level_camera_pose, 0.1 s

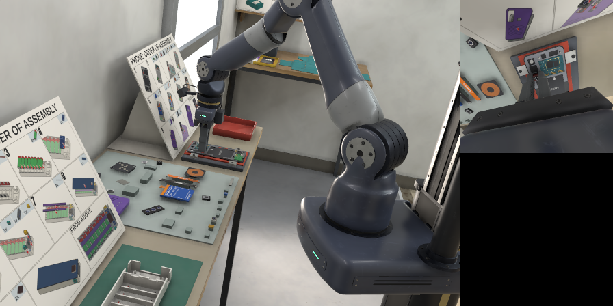R 0 548 1337, 0 100 0, 18 0 98, 11. Base. Camera 584, 5 39 92, 99 -14 0
R500637584500600500518500598011 B500500500

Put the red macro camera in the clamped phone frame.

R500638584500600500518500598008
